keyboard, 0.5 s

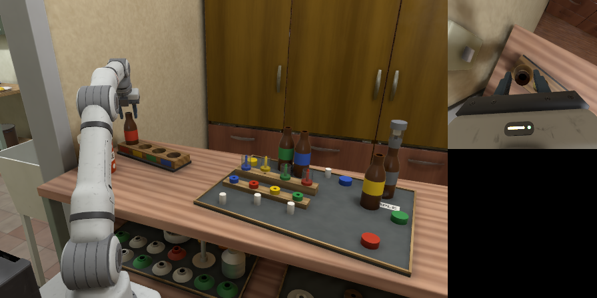R -408 363 1273, -6 93 37, 99 0 15, 47. Base. Camera 1662, 0 38 93, 100 1 0

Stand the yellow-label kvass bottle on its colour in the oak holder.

> d1 r14 z7
